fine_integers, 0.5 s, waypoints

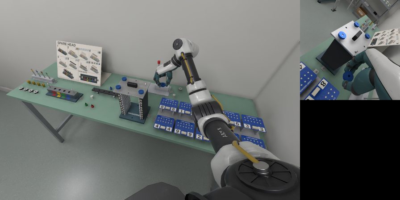R 554 -381 238, 0 0 -100, 55 84 0, 20, tips 14 27 125, 24 61 126, 7 63 125, -10 43 56, -22 42 51. Base. Head -28 45. Camera 68 -43 713, 62 -33 -71, -47 -88 0
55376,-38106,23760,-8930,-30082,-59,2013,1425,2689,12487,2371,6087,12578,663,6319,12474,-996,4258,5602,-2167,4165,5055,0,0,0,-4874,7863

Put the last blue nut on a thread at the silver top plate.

60527,-30873,27674,-7142,-30602,-38,525,1681,4410,12064,2178,5139,12267,642,5677,12221,-1009,4283,5595,-2126,4167,5044,-10,1,-1,-4867,7866
